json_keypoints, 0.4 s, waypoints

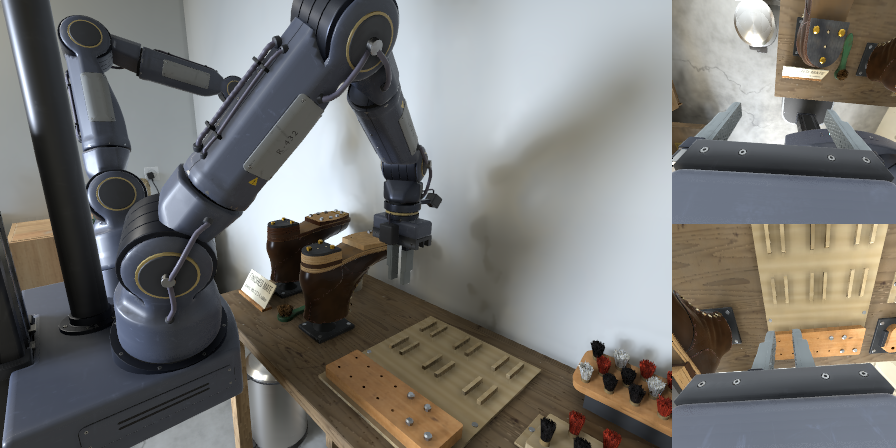R 469 -240 184, 0 0 -100, -1 -100 0, 21. L 363 258 341, 0 0 -100, 0 -100 0, 110. Base. Camera -43 -671 473, 61 75 -27, 78 -63 0
{"right": {"points": [468.6, -240.5, 304.0, 469.0, -219.5, 184.1, 468.7, -261.0, 184.0]}, "left": {"points": [363.6, 257.7, 460.6, 363.4, 192.5, 340.6, 363.3, 322.5, 340.5]}, "base": [0.0, 0.0, 0.000]}

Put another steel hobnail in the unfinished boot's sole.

{"right": {"points": [382.4, -348.2, 216.4, 382.5, -327.5, 96.5, 382.2, -368.9, 96.4]}, "left": {"points": [363.5, 257.3, 460.7, 363.3, 192.2, 340.7, 363.2, 322.2, 340.6]}, "base": [-0.2, -0.1, 0.000]}
